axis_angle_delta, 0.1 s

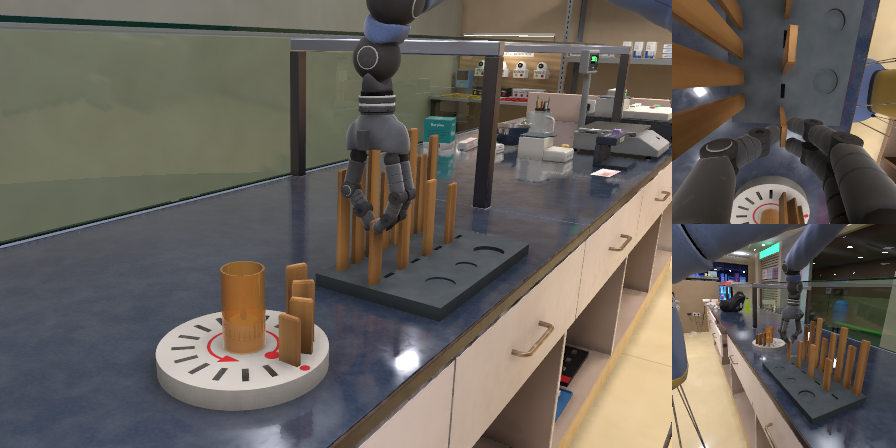R 641 -48 141, -5 1 -100, -99 12 5, 5, tips 0 -15 176, 15 12 178, -15 12 178. Base. Camera 222 863 423, 46 -84 -28, -87 -49 2

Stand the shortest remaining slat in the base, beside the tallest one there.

position: 0.0 -0.1 0.1; rotation: 0.10 0.20 -0.98 0.1; gripper: 0.0; thumb: 0.0 1.1 -0.5; index: 0.0 -0.7 -0.3; middle: 0.0 -0.8 -0.3
base: 0.0 0.0 0.0
